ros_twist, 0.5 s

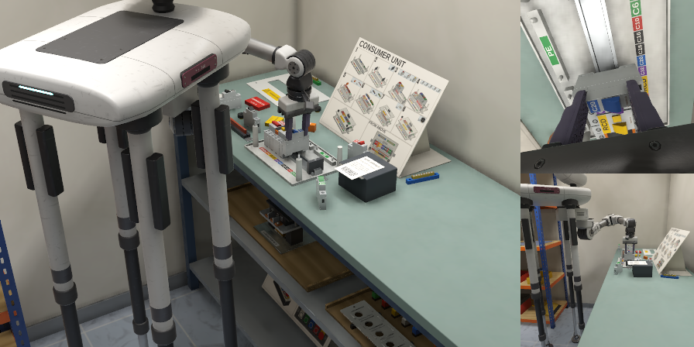R 538 -164 89, 4 7 -100, -86 52 0, 44. Base. Camera -1208 -1036 1077, 75 43 -50, 48 -87 -3

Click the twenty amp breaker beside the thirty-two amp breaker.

twist: {linear: {x: 0.002, y: 0.003, z: -0.053}, angular: {x: 0.00, y: 0.00, z: 0.00}}
gripper: {position: 0.035}
cmd_vel: {linear: {x: 0.000, y: 0.000}, angular: {z: 0.000}}
